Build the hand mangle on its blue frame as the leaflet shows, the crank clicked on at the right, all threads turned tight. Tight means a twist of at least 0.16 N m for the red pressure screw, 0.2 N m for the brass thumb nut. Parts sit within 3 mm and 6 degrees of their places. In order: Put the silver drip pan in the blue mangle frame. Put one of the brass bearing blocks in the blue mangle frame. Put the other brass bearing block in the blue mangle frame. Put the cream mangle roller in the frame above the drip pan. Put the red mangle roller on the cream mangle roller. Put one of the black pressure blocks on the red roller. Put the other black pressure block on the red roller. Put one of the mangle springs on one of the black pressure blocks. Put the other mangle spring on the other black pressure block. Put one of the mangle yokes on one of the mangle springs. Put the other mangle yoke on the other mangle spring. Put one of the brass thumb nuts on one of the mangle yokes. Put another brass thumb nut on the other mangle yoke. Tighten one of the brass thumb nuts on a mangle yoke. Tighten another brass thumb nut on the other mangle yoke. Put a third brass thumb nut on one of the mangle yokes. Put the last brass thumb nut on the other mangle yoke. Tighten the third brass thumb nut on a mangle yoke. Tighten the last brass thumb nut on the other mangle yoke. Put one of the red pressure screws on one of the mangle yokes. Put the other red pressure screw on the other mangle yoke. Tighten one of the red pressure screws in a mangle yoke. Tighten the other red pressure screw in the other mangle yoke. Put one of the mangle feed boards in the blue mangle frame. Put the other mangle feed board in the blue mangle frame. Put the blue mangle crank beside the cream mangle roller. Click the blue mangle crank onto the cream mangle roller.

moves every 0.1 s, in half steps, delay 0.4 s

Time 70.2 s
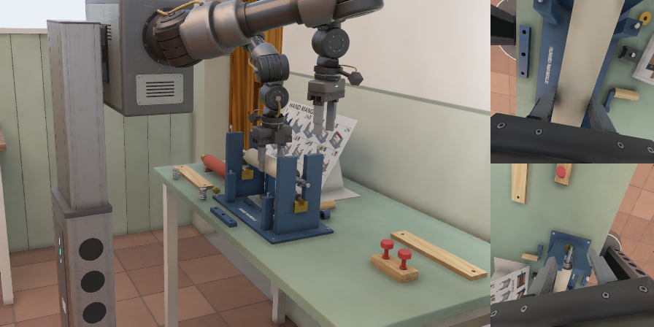C515 R551568576500600500441500419053e551486517 L522614629500600500590500544049e498511676

L497514499e500524500
L497514499e500532500
L498512501
hold
hold
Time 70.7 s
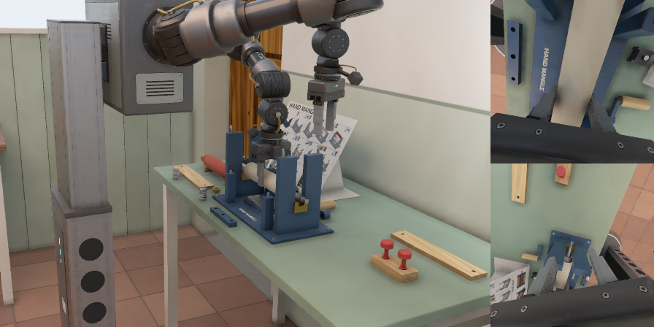C515 R551568576500600500441500419053e551486517 L521622629500600500590500544049e498520676

L500504500500500500512
hold
L498502501e498514505
hold
hold
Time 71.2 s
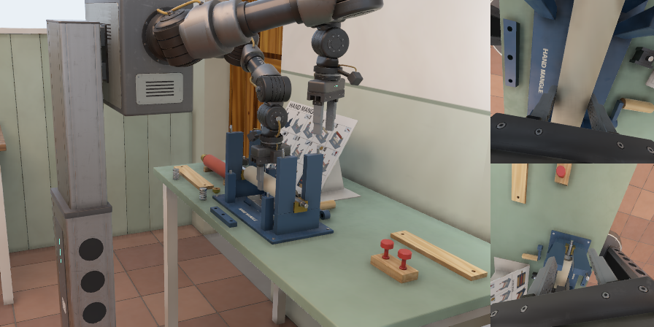C515 R551568576500600500441500419053e551486517 L522624629500600500590500544060e497523676

L500498500
Le499508503
hold
hold
hold
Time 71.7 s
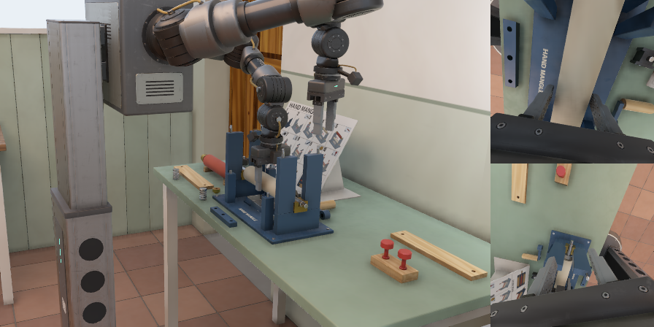C515 R551568576500600500441500419053e551486517 L521624630500600500590500544061e497525677

L500482500
L498462501500500500504
L495432510
L489406523
L481392544e492406556
